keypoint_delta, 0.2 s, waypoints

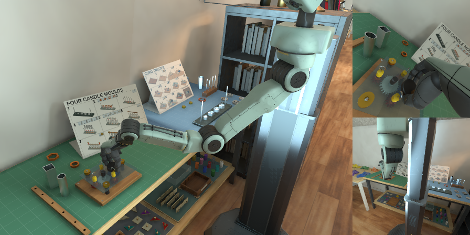R -261 742 916, 0 100 0, -71 0 70, 45, tips 19 23 149, 31 86 150, 8 87 150, -13 52 67. Base. Camera 821, 1 47 88, 100 -3 0

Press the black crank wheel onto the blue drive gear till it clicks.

R500502500491500509509500491t501504499i500498500m500498500r500500500 B500500500
